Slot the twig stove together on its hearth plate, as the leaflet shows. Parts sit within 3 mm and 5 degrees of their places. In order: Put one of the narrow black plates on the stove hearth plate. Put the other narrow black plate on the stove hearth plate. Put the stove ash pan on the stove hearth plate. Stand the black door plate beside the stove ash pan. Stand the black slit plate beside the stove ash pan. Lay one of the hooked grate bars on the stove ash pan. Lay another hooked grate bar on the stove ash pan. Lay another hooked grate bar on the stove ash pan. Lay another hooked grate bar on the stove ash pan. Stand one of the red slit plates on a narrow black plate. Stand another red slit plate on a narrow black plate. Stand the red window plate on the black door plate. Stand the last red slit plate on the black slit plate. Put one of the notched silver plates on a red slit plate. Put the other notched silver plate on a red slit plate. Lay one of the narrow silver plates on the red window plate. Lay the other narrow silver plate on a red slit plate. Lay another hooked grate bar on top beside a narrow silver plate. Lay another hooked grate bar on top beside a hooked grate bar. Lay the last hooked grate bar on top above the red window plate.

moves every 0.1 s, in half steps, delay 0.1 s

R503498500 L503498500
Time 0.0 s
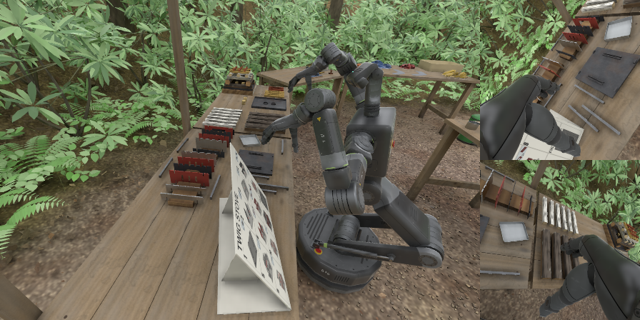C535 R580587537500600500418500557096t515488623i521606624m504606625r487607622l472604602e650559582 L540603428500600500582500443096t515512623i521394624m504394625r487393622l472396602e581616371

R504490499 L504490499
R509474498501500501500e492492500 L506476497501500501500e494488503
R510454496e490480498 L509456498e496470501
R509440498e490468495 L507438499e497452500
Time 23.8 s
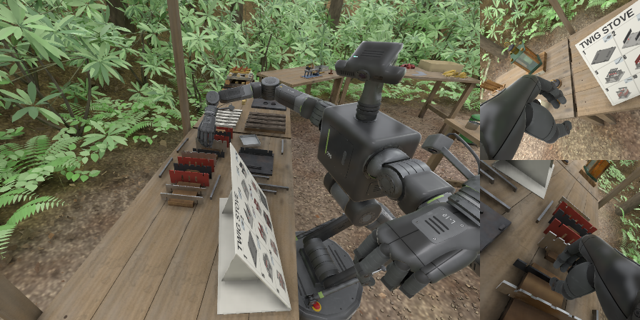C535 R466643492499600494482494402016t515531624i521561626m504562625r487563621l472563609e540584538 L554582296500600500599500517031t515476624i524430625m506430625r490460566l478461560e624593284

R500550500t500504500i500494500m500495500r500495500l500494500e492510494
R501538501t500504500i500494500m500495500r500495500l500495500e493508495
R500524500t500504500i500494500m500495500r500495500l500495500
R501512501t500504500m500495500r500495500l500496500
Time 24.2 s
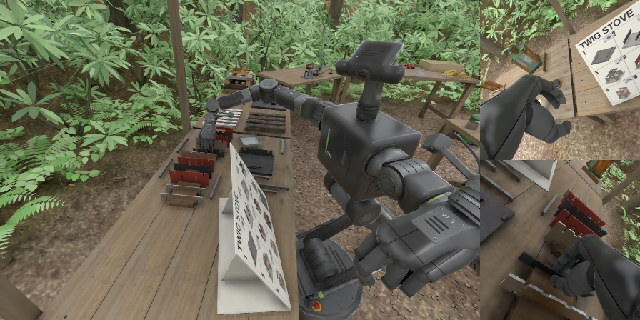C535 R466652492499600494482494402005t515535624i521554626m504556625r487557621l472556609e539586537 L554582296500600500599500517031t515476624i524430625m506430625r490460566l478461560e624593284

Rt500504500i500498499m500495500r500495500
Rt500505500
Rt501512496i499490497m501497498r500494500l500496500
Rt503525488i499484493m501494496r501496498
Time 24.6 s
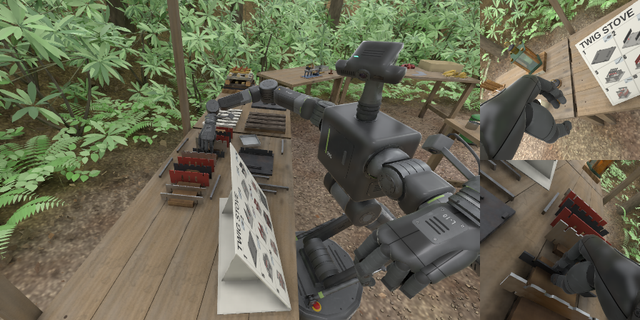C535 R466653492499600494482494402000t515537625i521552626m504552626r487552622l472553609e539587537 L554582296500600500599500517031t515476624i524430625m506430625r490460566l478461560e624593284

Rt505535480i498478489m501491494r501494497
R501496504i497479490r502493497
R503492503500500500500t504534482i496478489r501495498l501498499
R501482501
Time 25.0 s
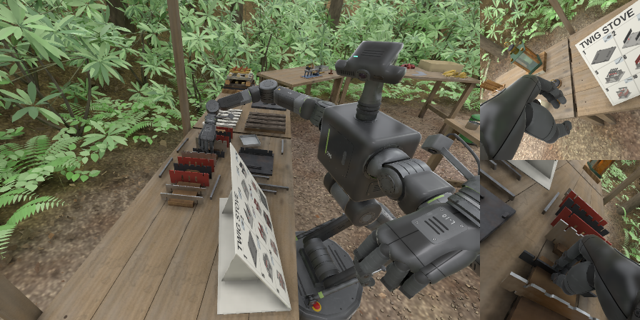C535 R465653492499600494483494402000t516539624i522551626m504552625r487552622l472550610e539587537 L554582296500600500599500517031t515476624i524430625m506430625r490460566l478461560e624593284

R501470501m500491495r501493497
R500446503
R501426501
R500416500
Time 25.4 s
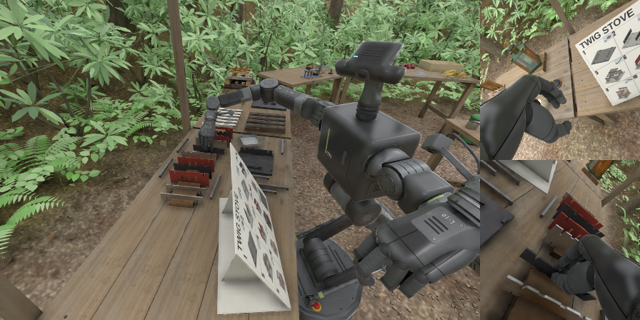C535 R465647492499600494482494402000t515540624i520552626m503551624r488549621l473548609e539586538 L554582296500600500599500517031t515476624i524430625m506430625r490460566l478461560e624593284

R501424499e506468500
R501450499e501478499
hold
hold
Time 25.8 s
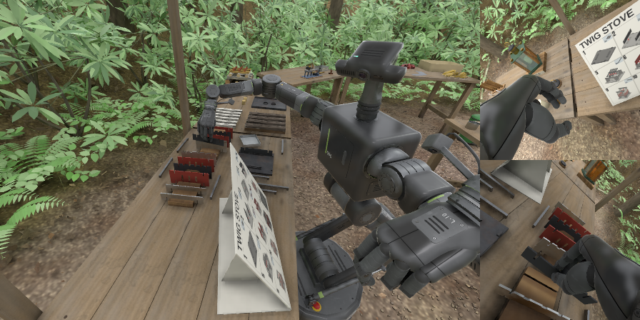C535 R466634492499600494482494402000t515540624i520552626m503551624r488549621l473548609e541581538 L554582296500600500599500517031t515476624i524430625m506430625r490460566l478461560e624593284

hold
hold
R532500487500498500500i498476489m502493497
R564504472499494501500
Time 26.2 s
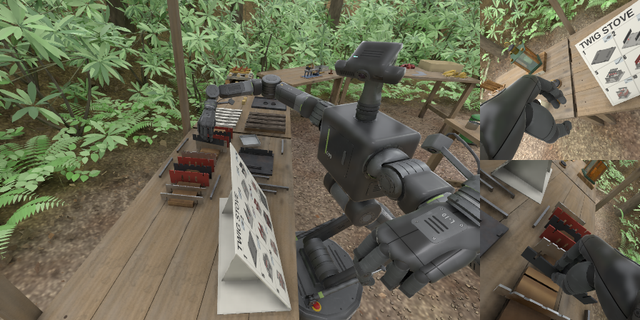C535 R466635492499600494482494402000t515540624i520552626m503551624r488549621l473548609e541581538 L554582296500600500599500517031t515476624i524430625m506430625r490460566l478461560e624593284

R600506458497492500500
R614508450497492500500
R626512445497490500500e569518543
R626514445497490500500e566518537
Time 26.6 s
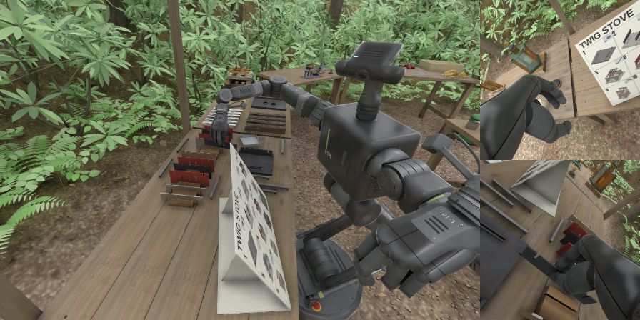C535 R484637484499600493487493401000t516540624i521552626m505551625r488549621l473548609e551583546 L554582296500600500599500517031t515476624i524430625m506430625r490460566l478461560e624593284

R627516444496490498500e562520533
R625520444496490498500e557524524
R619524446496490498500e550524519
R610528452496492498500
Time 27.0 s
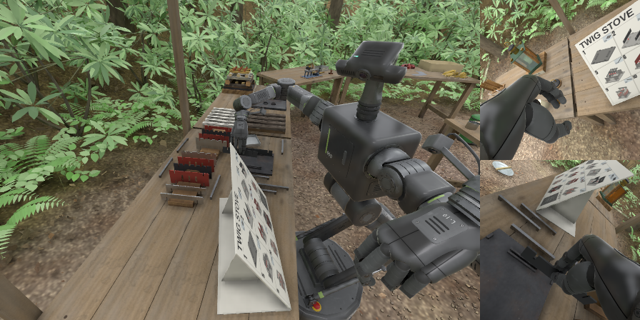C535 R508640473499600491494491401000t516540624i521552626m505551625r488549621l473548609e563587552 L554582296500600500599500517031t515476624i524430625m506430625r490460566l478461560e624593284

R581536464497494497500
R548540478499496499500
R519530491
hold
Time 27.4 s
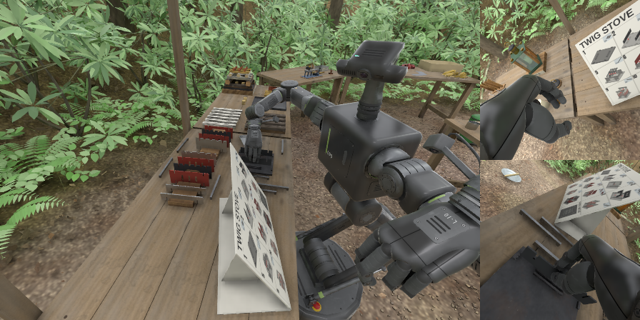C535 R523647467501599490497490401000t516540624i521552626m505551625r488549621l473548609e569590554 L554582296500600500599500517031t515476624i524430625m506430625r490460566l478461560e624593284

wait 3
R499498501
hold
R496498501
hold
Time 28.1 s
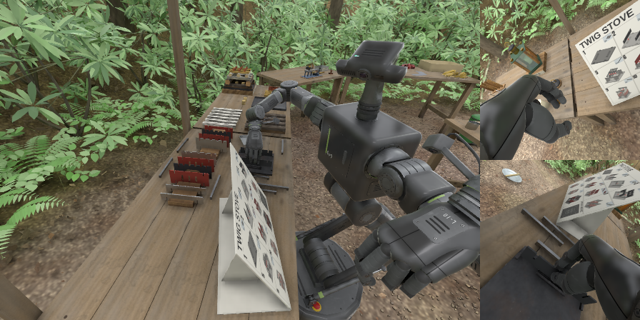C535 R523648467501599490497490401000t516540624i521552626m505551625r488549621l473548609e569591554 L554582296500600500599500517031t515476624i524430625m506430625r490460566l478461560e624593284

hold
hold
R500504500497502500500
R501508499496504501500
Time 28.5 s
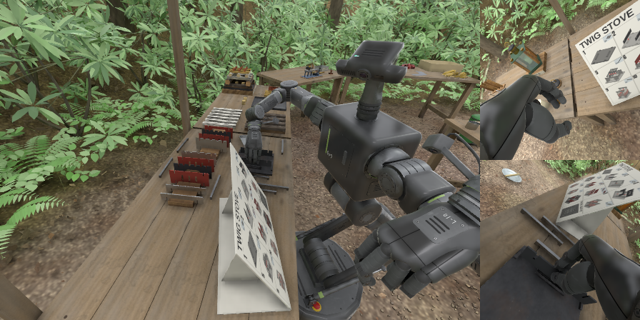C535 R523648467501599490497490401000t516540624i521552626m505551625r488549621l473548609e569591554 L554582296500600500599500517031t515476624i524430625m506430625r490460566l478461560e624593284

R500510500
R500506500499502501500
R499508501
R500512500
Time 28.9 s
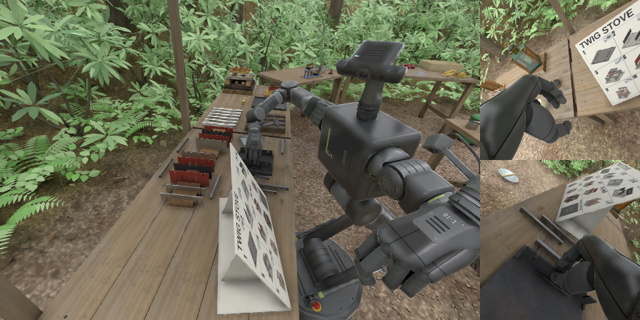C535 R523650466500599488496488401000t516540624i521552626m505551625r488549621l473548609e570591554 L554582296500600500599500517031t515476624i524430625m506430625r490460566l478461560e624593284

R500514500
R500514500t502533482r501495497
hold
hold
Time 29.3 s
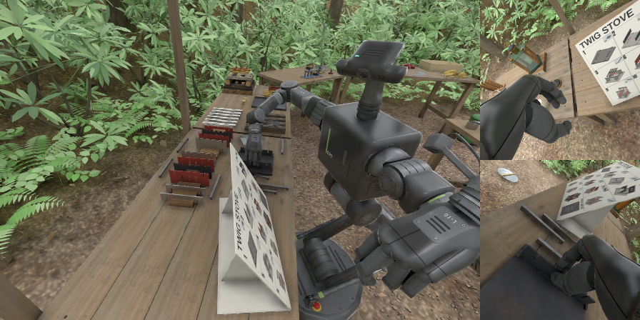C535 R523652466500599487495487401000t516540624i521551626m505551625r488549621l473548609e569591554 L554582296500600500599500517031t515476624i524430625m506430625r490460566l478461560e624593284

hold
R499498501
R499488501
R499480501
R500474500
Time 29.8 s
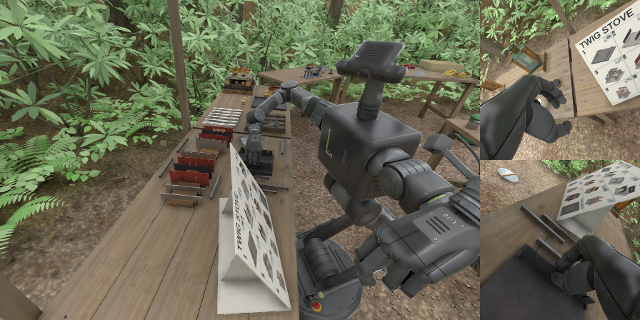C535 R523651466500599488495488401000t516540624i521552626m505551625r488549621l473548609e569591554 L554582296500600500599500517031t515476624i524430625m506430625r490460566l478461560e624593284

R500480500
hold
hold
hold
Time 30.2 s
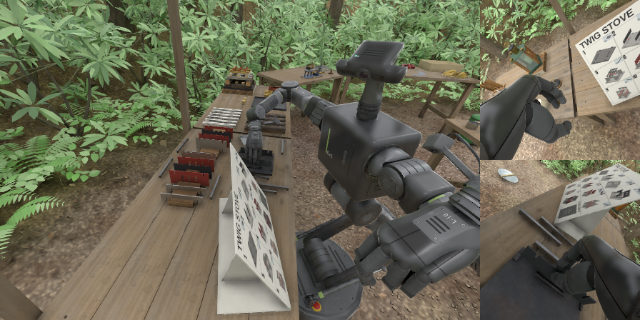C535 R523648466500599488495488401000t516540624i521552626m505551625r488549621l473548609e570591554 L554582296500600500599500517031t515476624i524430625m506430625r490460566l478461560e624593284

R499508501500500503500
R499514501
R499518501500498503500
R499516501
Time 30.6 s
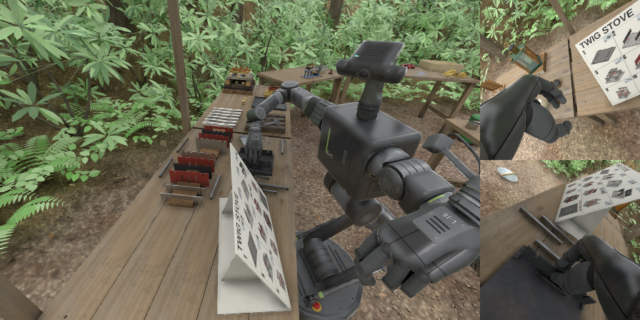C535 R523650466499599488496488401000t516540624i521552626m505551625r488549621l473548609e570591554 L554582296500600500599500517031t515476624i524430625m506430625r490460566l478461560e624593284

R499516501
R499514501
hold
R500502500
